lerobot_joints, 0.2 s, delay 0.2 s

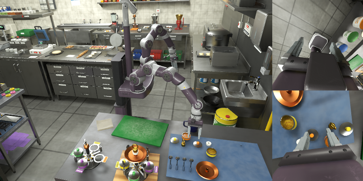R joints 23 49 33 55 -31 41 -86, 511 -465 95, -2 -36 -93, -100 7 0, 58. L joints 46 1 34 109 21 35 -44, 319 387 233, 18 -11 -98, 32 -93 16, 94. Torso joints 828. Base. Camera 404 -1511 1041, -23 84 -50, 97 24 -5
{"right_j1.pos": 23.3, "right_j2.pos": 48.6, "right_j3.pos": 32.8, "right_j4.pos": 54.5, "right_j5.pos": -31.2, "right_j6.pos": 40.8, "right_j7.pos": -85.8, "right_grip.pos": 61, "left_j1.pos": 45.9, "left_j2.pos": 1.1, "left_j3.pos": 33.6, "left_j4.pos": 109.1, "left_j5.pos": 21.3, "left_j6.pos": 34.8, "left_j7.pos": -43.5, "left_grip.pos": 100, "t1.pos": 827.6, "forward.pos": 0.0, "left.pos": 0.0, "turn_left.pos": 0.0}

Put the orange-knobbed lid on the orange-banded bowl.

{"right_j1.pos": 20.3, "right_j2.pos": 56.2, "right_j3.pos": 27.5, "right_j4.pos": 48.4, "right_j5.pos": -27.6, "right_j6.pos": 44.4, "right_j7.pos": -89.6, "right_grip.pos": 61, "left_j1.pos": 46.0, "left_j2.pos": 1.0, "left_j3.pos": 33.7, "left_j4.pos": 109.2, "left_j5.pos": 21.3, "left_j6.pos": 34.8, "left_j7.pos": -43.6, "left_grip.pos": 100, "t1.pos": 827.6, "forward.pos": 0.2, "left.pos": -0.1, "turn_left.pos": 0.0}
